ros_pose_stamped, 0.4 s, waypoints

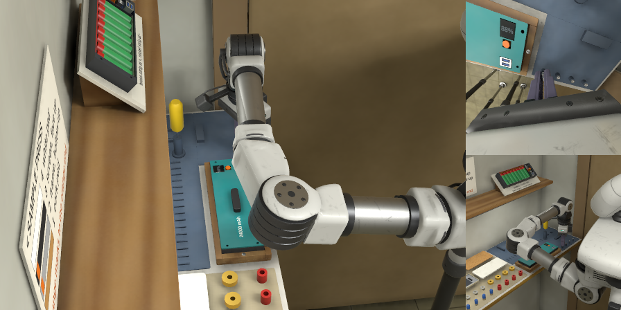R 528 -400 31, 0 0 -100, 31 -95 1, 5. Camera 899 635 1021, -23 -69 -68, -95 32 0
pose: {position: {x: 0.5282, y: -0.4004, z: 0.0311}, orientation: {x: 0.988, y: 0.156, z: 0.001, w: 0.002}}
gripper: {position: 0.0053}

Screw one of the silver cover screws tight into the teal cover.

pose: {position: {x: 0.5325, y: -0.3935, z: 0.0473}, orientation: {x: 0.984, y: 0.177, z: 0.001, w: 0.002}}
gripper: {position: 0.0062}
